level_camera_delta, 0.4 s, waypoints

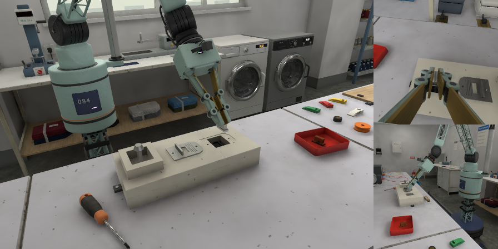R 88 325 679, 33 76 -56, -89 6 -45, 10. Camera 461, -2 45 89, 100 5 0

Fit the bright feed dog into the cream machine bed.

R489533495498503507490
